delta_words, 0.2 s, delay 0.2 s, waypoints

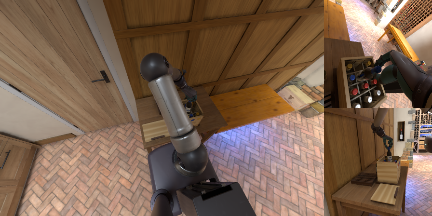R 213 668 517, 10 99 -5, 89 -11 -44, 15, tips 15 32 124, 24 62 126, 7 62 125, -10 43 56, -22 42 51. Base. Camera 992, 0 84 55, 100 0 0

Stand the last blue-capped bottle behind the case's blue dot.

R right 10 down 40 near 10 tipaway 3 tipleft 5 close 15t503528488i498485494m499485493r500499500l501499501 B500500500
